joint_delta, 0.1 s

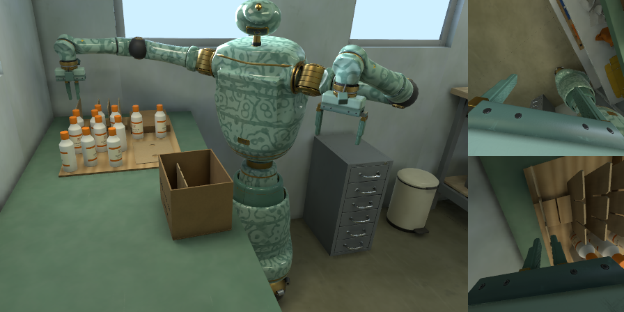R joints 123 69 -116 45 -118 113 -111, 469 -670 169, 0 0 -100, -75 66 0, 20. L joints 128 89 -92 118 161 -146 90, 358 440 238, 0 0 -100, 0 -100 0, 110. Torso joints 262. Base. Camera 1339 707 617, -76 -48 -43, -55 83 4

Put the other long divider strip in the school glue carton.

R484502507504509482513500
